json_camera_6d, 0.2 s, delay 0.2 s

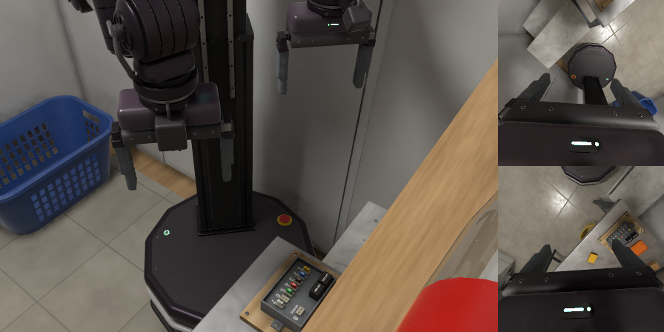R -90 10 601, 0 73 68, 99 -9 10, 110. L 111 -131 727, 0 73 68, -99 9 -10, 110. Camera 643, 0 -73 -68
{"right": {"position": [-0.090, 0.010, 0.601], "rotation": [-0.138, -0.674, 0.726, 0.990, -0.094, 0.101], "gripper": 0.110}, "left": {"position": [0.111, -0.131, 0.727], "rotation": [0.137, 0.675, -0.725, -0.991, 0.094, -0.100], "gripper": 0.110}}

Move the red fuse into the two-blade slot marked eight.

{"right": {"position": [-0.090, 0.043, 0.631], "rotation": [-0.137, -0.674, 0.726, 0.991, -0.094, 0.100], "gripper": 0.110}, "left": {"position": [0.111, -0.098, 0.757], "rotation": [0.137, 0.674, -0.726, -0.991, 0.094, -0.100], "gripper": 0.110}}
